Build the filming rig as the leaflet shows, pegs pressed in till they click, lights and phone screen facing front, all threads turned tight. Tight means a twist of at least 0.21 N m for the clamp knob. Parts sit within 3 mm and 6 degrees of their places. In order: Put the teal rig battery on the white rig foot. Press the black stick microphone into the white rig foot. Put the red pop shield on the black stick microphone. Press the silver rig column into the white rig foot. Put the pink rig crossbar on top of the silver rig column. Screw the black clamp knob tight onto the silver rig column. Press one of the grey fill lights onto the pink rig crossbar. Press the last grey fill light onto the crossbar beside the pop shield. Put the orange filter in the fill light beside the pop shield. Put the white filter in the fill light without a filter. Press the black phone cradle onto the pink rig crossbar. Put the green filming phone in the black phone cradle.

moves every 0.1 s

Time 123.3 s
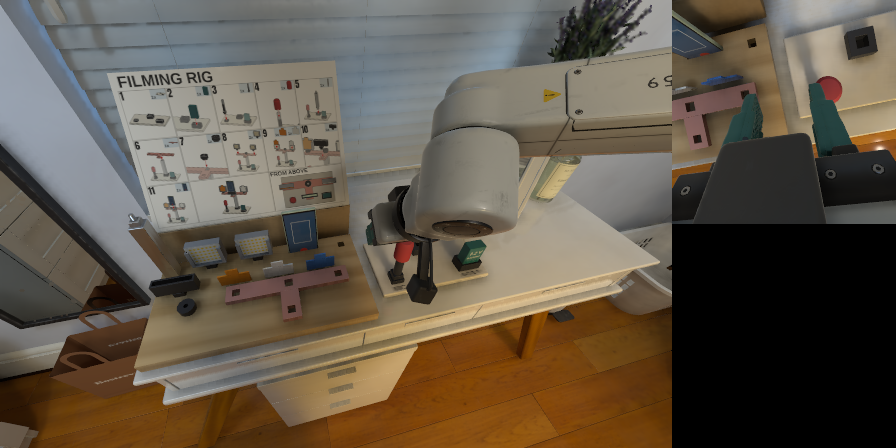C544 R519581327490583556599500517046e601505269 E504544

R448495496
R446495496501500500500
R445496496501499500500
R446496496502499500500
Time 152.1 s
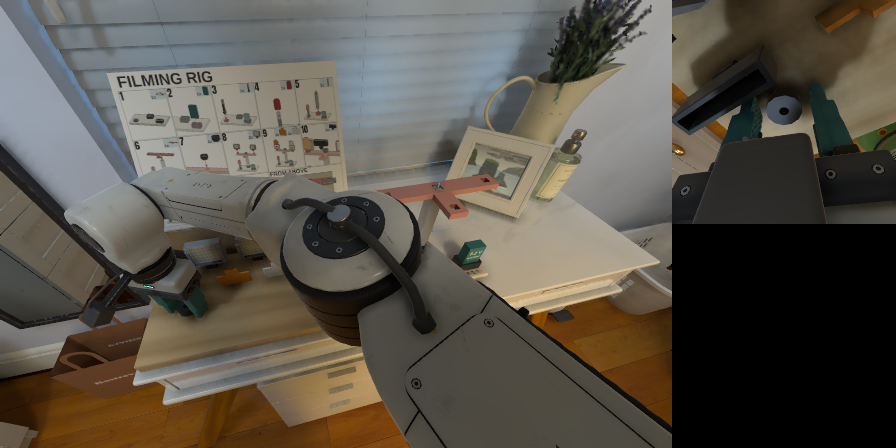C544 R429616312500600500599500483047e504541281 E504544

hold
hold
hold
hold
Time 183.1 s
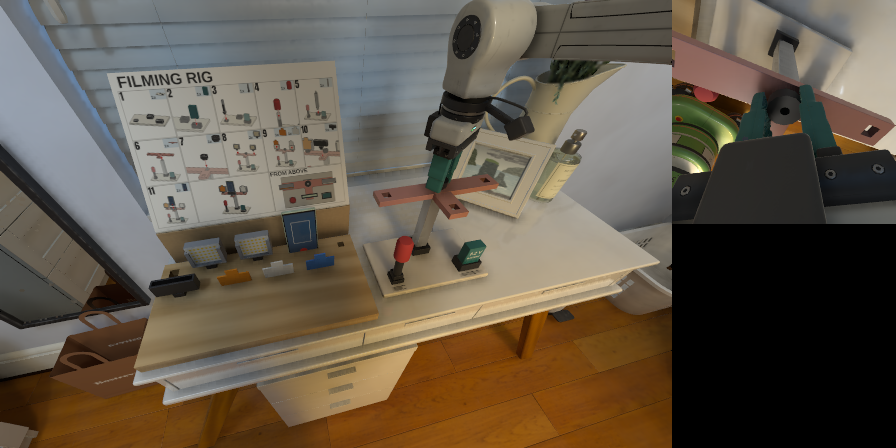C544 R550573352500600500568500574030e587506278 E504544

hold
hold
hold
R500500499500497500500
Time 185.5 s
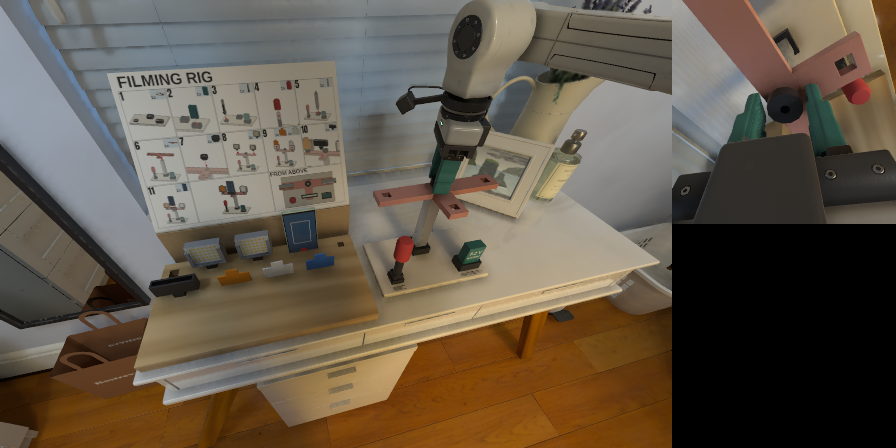C544 R550573352500600500495500400040e589515279 E504544

R500499500500445500500
R500500500499445500500
R500500500499445500500
R500499500500444500500
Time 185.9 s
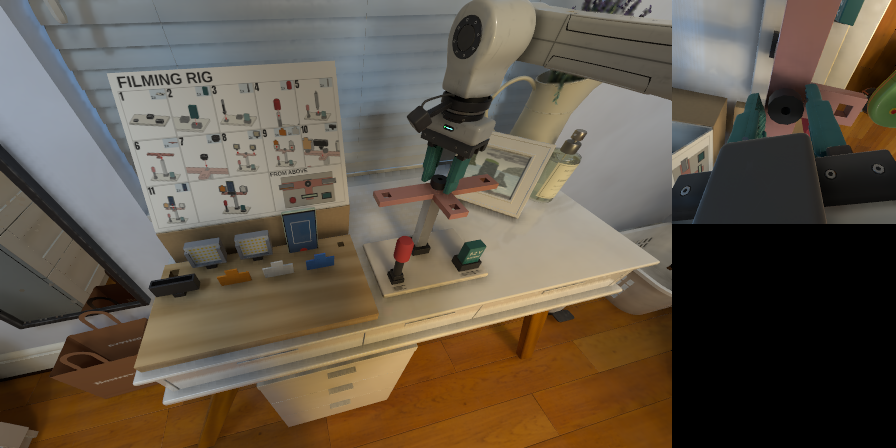C544 R550573352500600500568500427040e589516280 E504544

R500499500500444500500
R500500499500448500500
R499500499500467500500
hold
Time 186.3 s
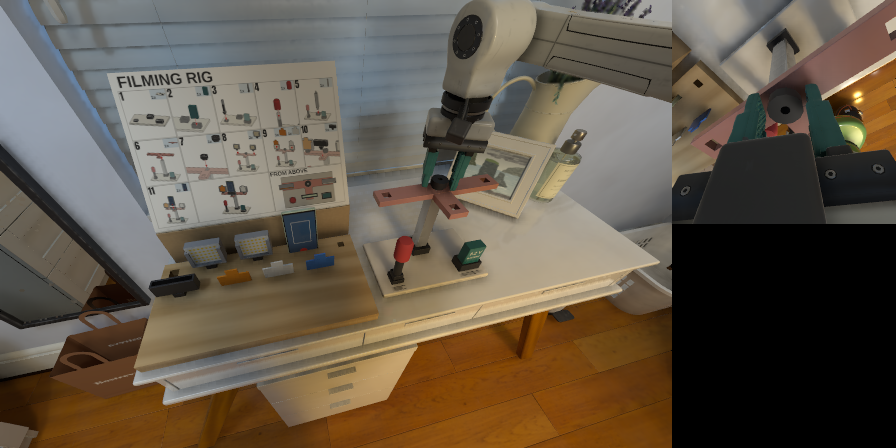C544 R550573352500600500597500477040e589517279 E504544

hold
R500500500500500500478
hold
hold
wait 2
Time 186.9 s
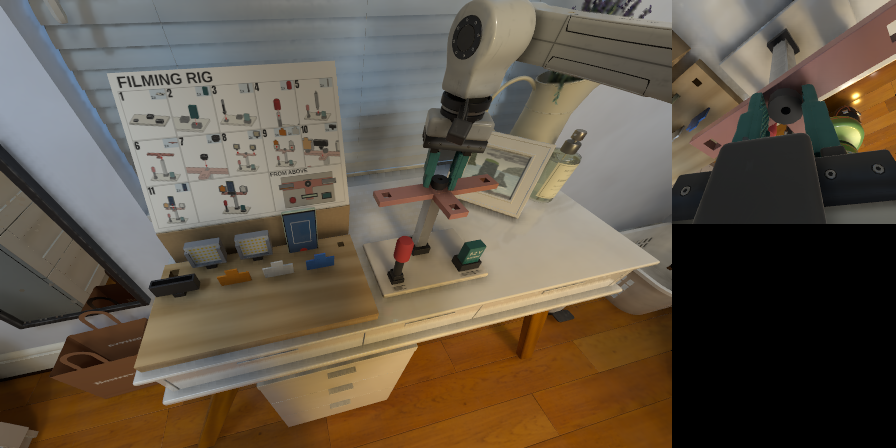C544 R550573352501600500598499478031e589517279 E504544

R500499500
hold
hold
R500499500500522500500
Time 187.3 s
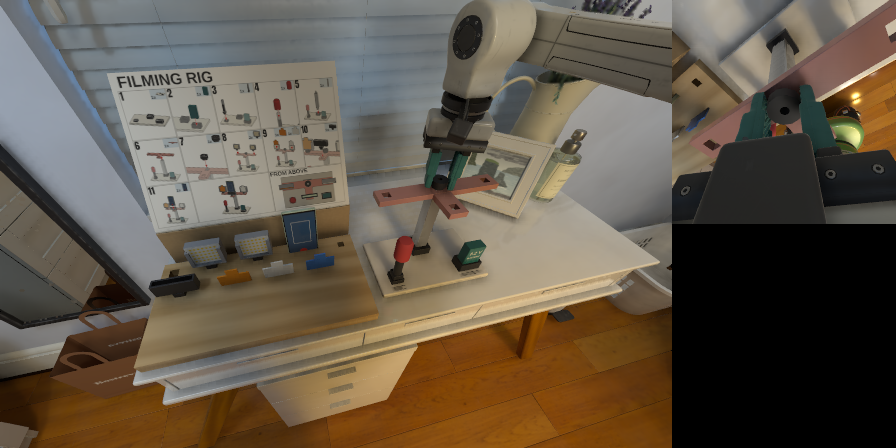C544 R550573352500600500598500478030e589517279 E504544

R500499500500544500500
R499499500500553500500
R499499500500553500500
R499499500500553500500
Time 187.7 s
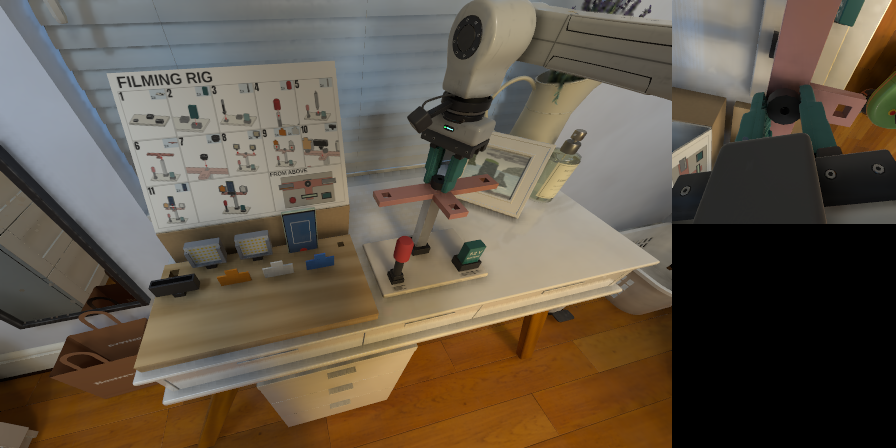C544 R550573352500600500553500415030e589517279 E504544

R500499500500554500500
R500499500501554500500
R500499500501554500500
R499499500500554499500e497493500
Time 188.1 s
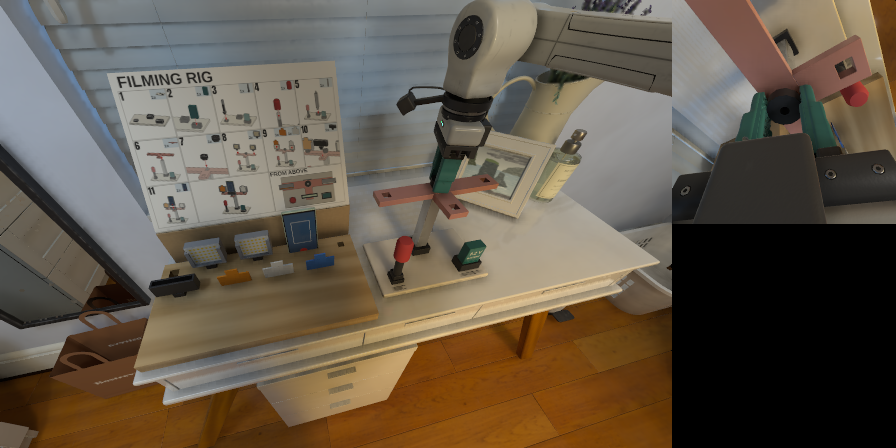C544 R550573352500600500478500403030e589516279 E504544

R499499500500554499500
R499499500501553500500
R500499501501553500500
R500499501501554499500
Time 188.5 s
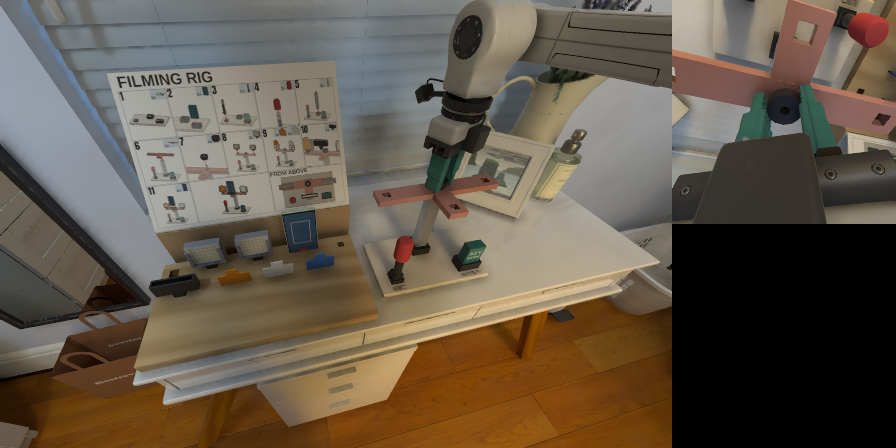C544 R550573352500600499421499438030e589513279 E504544

R500499501501554499500
R500499501501554499500
R500499501501554499500
R500499501501554499500
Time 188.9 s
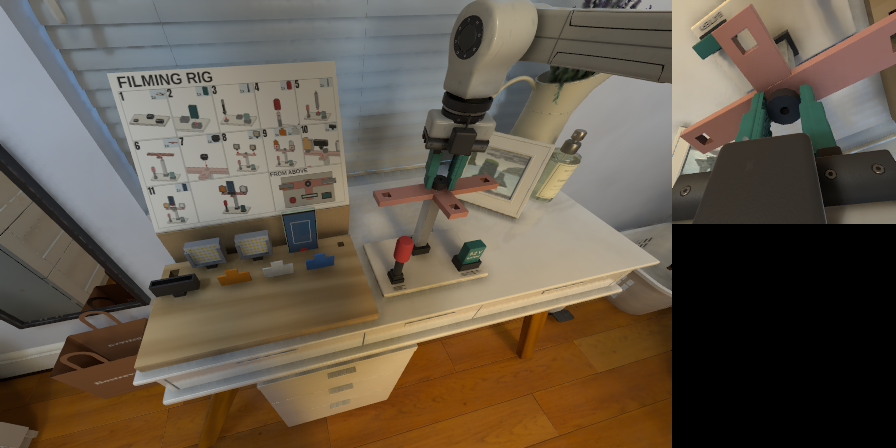C544 R550573352499600500402499522030e589512279 E504544

R500499501500553499500
R500499501500553499500
R500499501500554499500
R500499500500554499500
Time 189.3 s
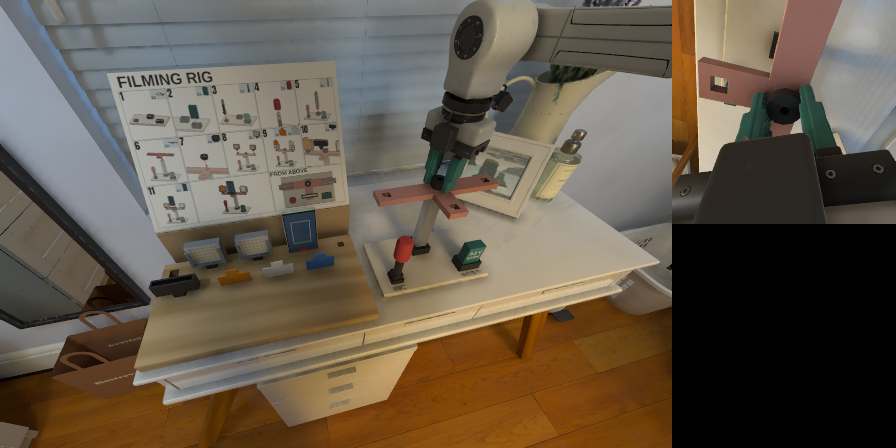C544 R550573352499600500446500584030e588510279 E504544

R500499500500551499500
R500499500500540499500
R500499500499527499500
R500499500499521499500
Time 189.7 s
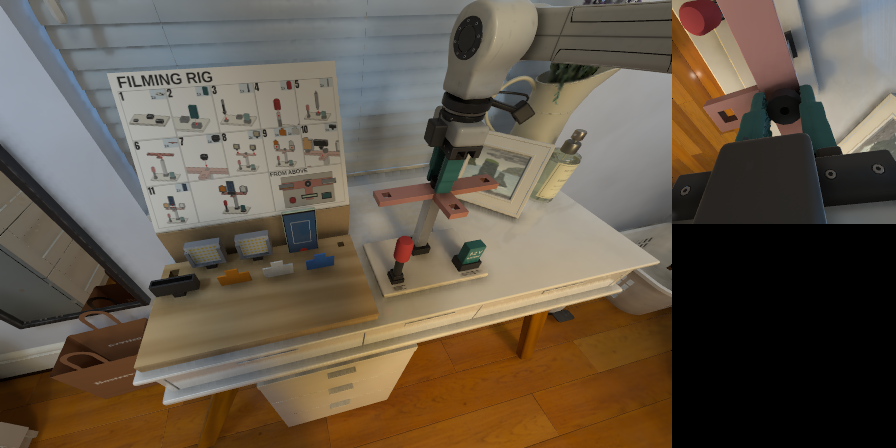C544 R550573352500600500495500600030e588509278 E504544

R500499500499519499500
R500499500499519499500
R500499500500519500500
R500499500500520500500
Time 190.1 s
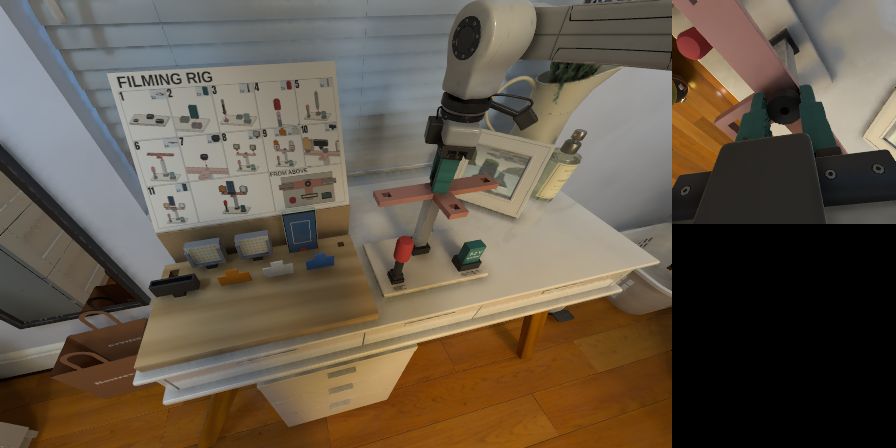C544 R550573352500600500523500597030e587508278 E504544

R500499500500519500500
R500499500500512500500
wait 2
R500499500500501500515
hold
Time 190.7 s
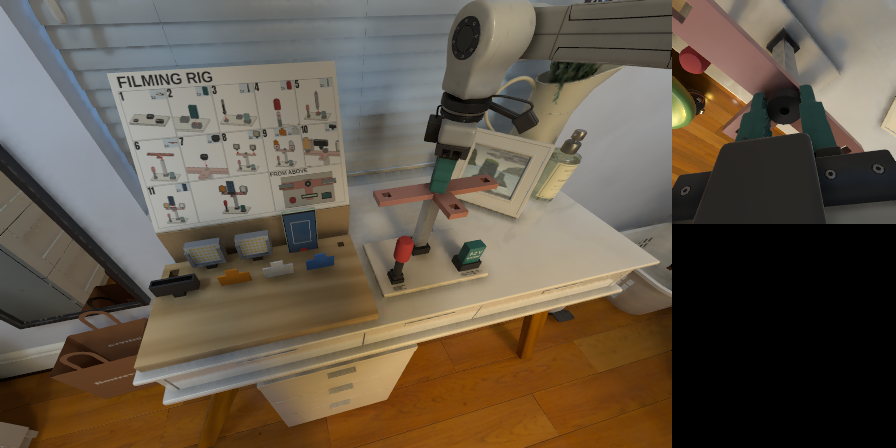C544 R550573352501600500535500594030e587507278 E504544

hold
hold
hold
hold
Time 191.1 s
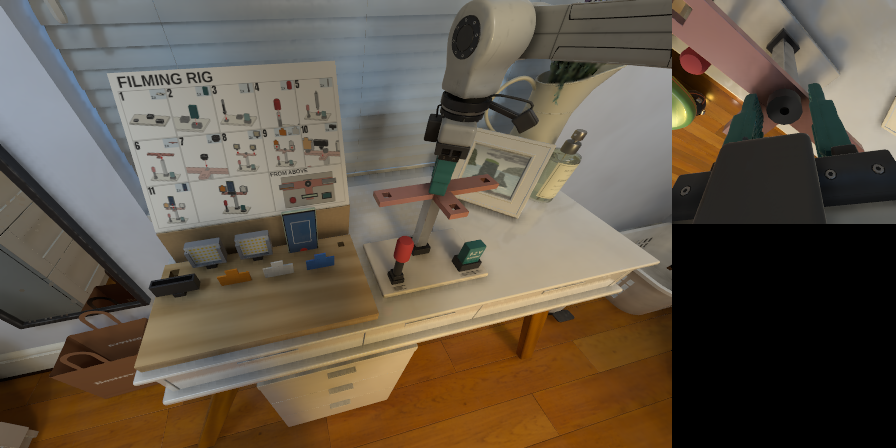C544 R550573352500600500536500593045e587507278 E504544

R500499500
R500493500
R500486500
R500484499
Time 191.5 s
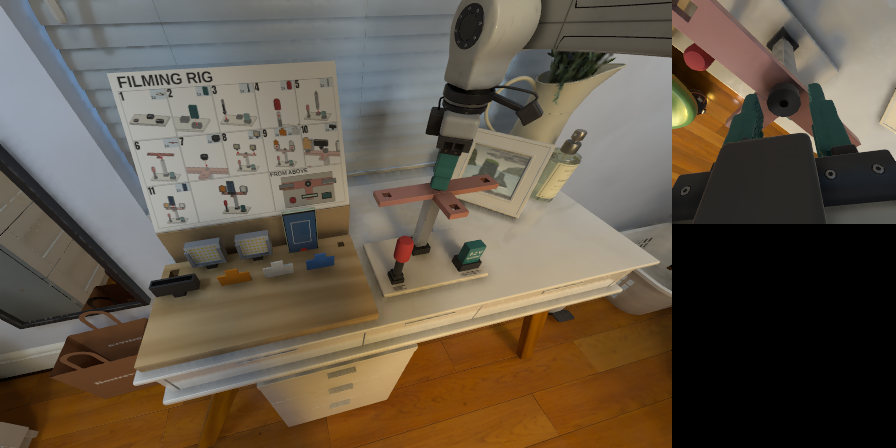C544 R550570352501600500536500593045e587506278 E504544

R500486499
R500492500
hold
hold
hold
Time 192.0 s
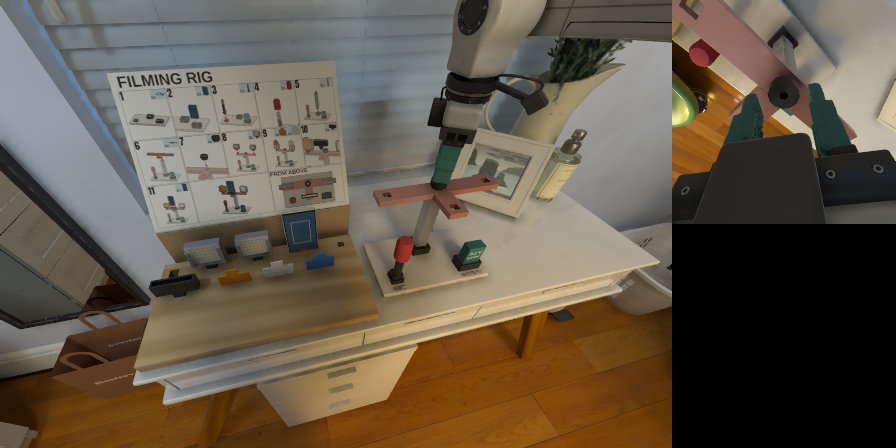C544 R550567352500600500536500593045e586504278 E504544

R500499500500478500500
R500499500500455500500
R500500500500444500500
R500500499499444500500
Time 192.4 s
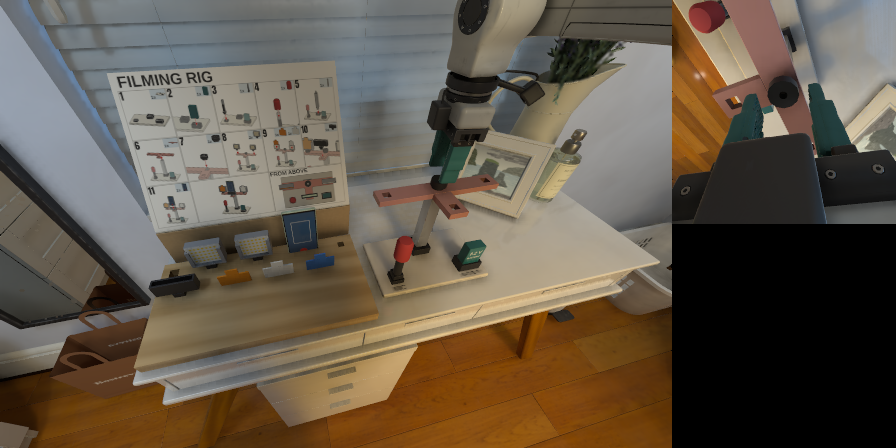C544 R550567352501600500485500599045e587506278 E504544

R500500499499444500500
R500499500500444500500
R501500500500444501500
R500500500500443500500
